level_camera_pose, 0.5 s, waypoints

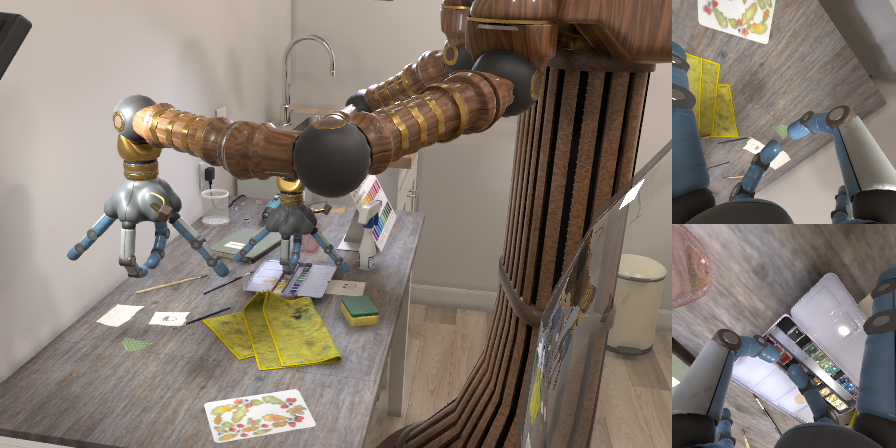R -96 733 1765, 1 100 1, -19 1 -98, 21, tips 0 -21 163, 143 0 160, 0 20 164, -144 0 159. L -332 529 1243, 0 100 0, -21 0 -98, 20, tips 0 20 163, 146 0 157, 0 -20 163, -146 0 157. Base. Camera 749, 1 33 95, 100 -3 0
R476683691501600501481501402021t500500500i500500500m500500500r500500500 L417632561500600500479500402020t500500500i500500500m500500500r500500500 B500500500

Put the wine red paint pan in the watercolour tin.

R476674691501600501481501402021i504500497m500500499r499500499 Lr501500500
